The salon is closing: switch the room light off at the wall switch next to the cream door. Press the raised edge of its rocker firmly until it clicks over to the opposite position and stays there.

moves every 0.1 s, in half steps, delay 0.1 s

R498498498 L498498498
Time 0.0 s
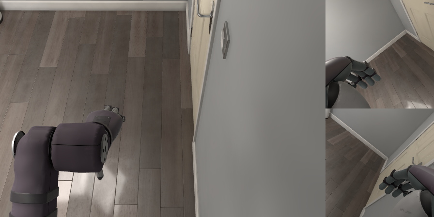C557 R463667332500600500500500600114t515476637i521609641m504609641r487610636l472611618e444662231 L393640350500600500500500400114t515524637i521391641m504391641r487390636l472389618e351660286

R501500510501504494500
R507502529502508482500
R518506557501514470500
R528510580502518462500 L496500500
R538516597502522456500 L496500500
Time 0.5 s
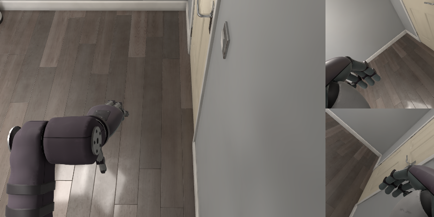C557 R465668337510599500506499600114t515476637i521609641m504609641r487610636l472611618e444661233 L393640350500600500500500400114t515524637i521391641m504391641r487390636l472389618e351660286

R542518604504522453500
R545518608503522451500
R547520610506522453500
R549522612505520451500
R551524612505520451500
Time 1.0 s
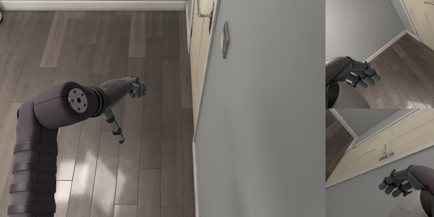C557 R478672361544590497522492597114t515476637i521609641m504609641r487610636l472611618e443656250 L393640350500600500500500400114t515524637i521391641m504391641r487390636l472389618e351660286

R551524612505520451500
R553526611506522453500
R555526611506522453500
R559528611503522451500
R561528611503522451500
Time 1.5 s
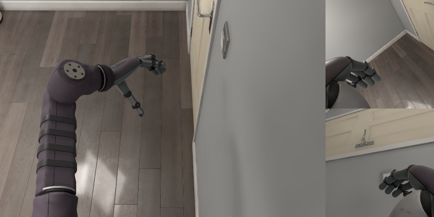C557 R491676383570571490532481593114t515476637i521609641m504609641r487610636l472611618e451658272 L393640350500600500500500400114t515524637i521391641m504391641r487390636l472389618e351660286

R565530610503522451500
R569530608505522451500
R573532607505522451500
R577530605503522451500
R580532605503522449500
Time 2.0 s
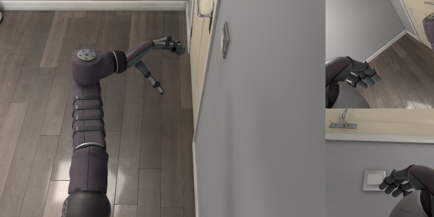C557 R506681405586546479538468587114t515476637i521609641m504609641r487610636l472611618e459670300 L393640350500600500500500400114t515524637i521391641m504391641r487390636l472389618e351660286

R582530597503522449500
R581530585503522449500
R575524565504520453500
R567520546502518462500
R549510525501512472500
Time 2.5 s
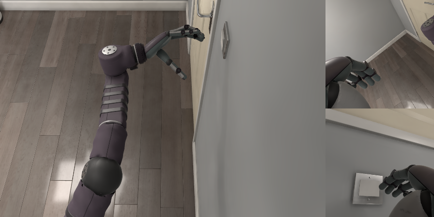C557 R523686421592518466538454580114t515476637i521609641m504609641r487610636l472611618e460690325 L393640350500600500500500400114t515524637i521391641m504391641r487390636l472389618e351660286

R527504511
hold
hold
hold
hold
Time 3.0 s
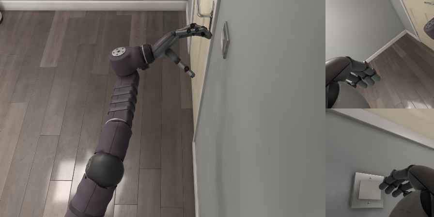C557 R527687423592512464537451579114t515476637i521609641m504609641r487610636l472611618e459694328 L393640350500600500500500400114t515524637i521391641m504391641r487390636l472389618e351660285

hold
R496496496
R495494494
hold
R496494496
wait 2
R508494495
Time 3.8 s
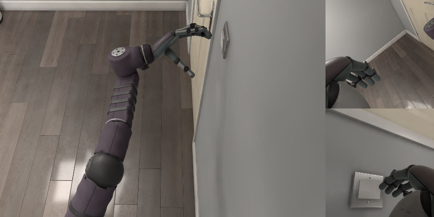C557 R526686423592512464537451579114t515476637i521609641m504609641r487610636l472611618e459694328 L393640350500600500500500400114t515524637i521391641m504391641r487390636l472389618e351660286

R517492492
R529490491
R533490491
R536492495
R536494495
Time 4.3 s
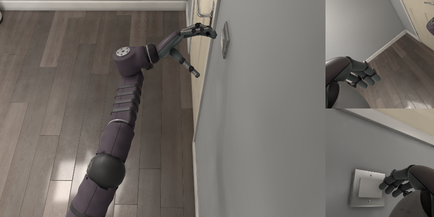C557 R531685422592512464537451579114t515476637i521609641m504609641r487610636l472611618e460694327 L393640350500600500500500400114t515524637i521391641m504391641r487390636l472389618e351660286

R532496497
R528498497e513518505
R522498496
R520498494
R505498493i501503500
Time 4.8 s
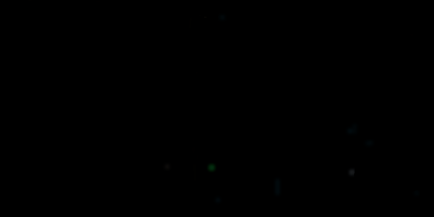C557 R536685423593511465536451580114t515476637i520606641m504609641r487610636l472611618e462696328 L393640350500600500500500400114t515524637i521391641m504391641r487390636l472389618e351660286

R489498491i502505499
R459500492i502506499
R427498495 L498500496
R397498498i500501500
R383496499i499498500
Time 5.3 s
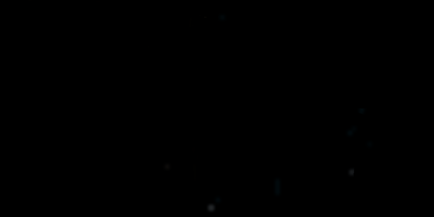C557 R528685422593512464537451579114t515475637i522612640m504609641r487610636l472611618e460693327 L394641350500600500500500400114t515524637i521391641m504391641r487390636l472389618e351659285

R391496498 L496498496
R407498499
R440498498
Re495504507
hold
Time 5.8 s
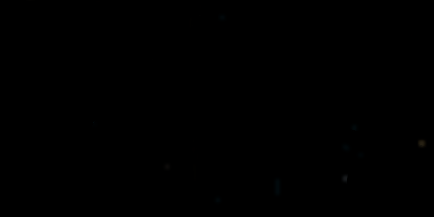C557 R511685422593512464537451579114t515475637i521609640m504609641r487610636l472611618e456690327 L393641350500600500500500400114t515524637i521391641m504391641r487390636l472389618e351659285

hold
R496496498 L496498498
hold
hold
hold
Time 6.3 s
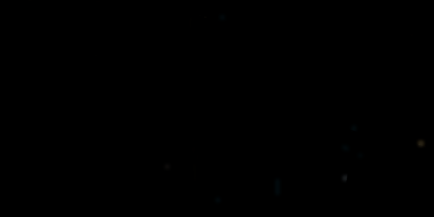C557 R510685422592512464537451579114t515475637i521609640m504609641r487610636l472611618e456690327 L393640350500600500500500400114t515524637i521391641m504391641r487390636l472389618e351660286

hold
hold
hold
hold
hold
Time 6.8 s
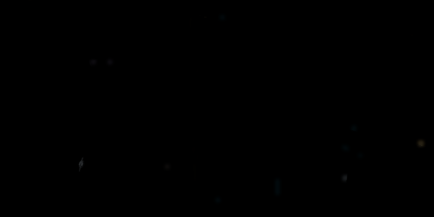C557 R510685422592512464537451579114t515476637i521609640m504609641r487610636l472611618e456690327 L393640350500600500500500400114t515524637i521391641m504391641r487390636l472389618e352660286

hold
hold
hold
hold
hold
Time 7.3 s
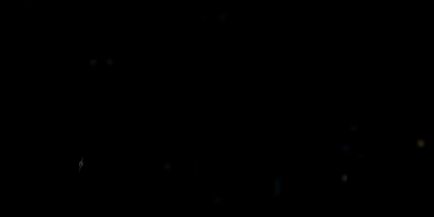C557 R510685422592512464537451579114t515476637i521609640m504609640r487610636l472611618e456690327 L393640350500600500500500400114t515524637i521391641m504391641r487390636l472389618e352660286

done
